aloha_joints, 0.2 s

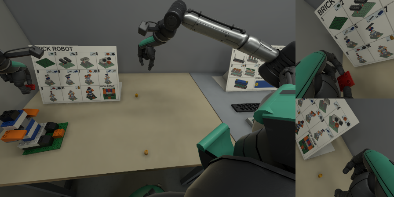R joints 106 80 -86 115 79 -70 32, 492 -314 244, 0 0 -100, 100 10 0, 22, tips 15 21 124, 15 73 125, 7 44 74, -10 40 66, -22 39 60. L joints 97 32 -87 82 59 -74 47, 639 127 190, 1 13 -99, -100 5 0, 16, tips 18 -25 107, 18 -67 108, 6 -45 63, -10 -42 56, -22 -42 51. Torso joints 280. Base. Head -34 40. Camera 108 -49 488, 57 -43 -70, -56 -82 5
[1.686, 0.563, -1.510, 1.424, 1.023, -1.286, 0.825, 0.17, 0.018, -0.025, 0.107, 0.018, -0.067, 0.108, 0.006, -0.045, 0.063, -0.010, -0.042, 0.056, -0.022, -0.042, 0.051, 1.845, 1.395, -1.505, 2.010, 1.378, -1.225, 0.557, 0.23, 0.015, 0.021, 0.124, 0.015, 0.073, 0.125, 0.007, 0.044, 0.074, -0.010, 0.040, 0.066, -0.022, 0.039, 0.060, 0.280, 0.000, 0.000, 0.000, -0.601, 0.697]

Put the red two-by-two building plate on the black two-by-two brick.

[1.694, 0.741, -1.465, 1.631, 1.094, -1.282, 0.698, 0.01, 0.018, -0.034, 0.104, 0.019, -0.056, 0.104, 0.006, -0.045, 0.063, -0.011, -0.042, 0.056, -0.022, -0.042, 0.051, 1.845, 1.395, -1.505, 2.010, 1.377, -1.226, 0.558, 0.23, 0.015, 0.021, 0.124, 0.015, 0.072, 0.125, 0.007, 0.044, 0.074, -0.010, 0.040, 0.065, -0.021, 0.039, 0.059, 0.280, 0.000, 0.000, 0.000, -0.599, 0.697]
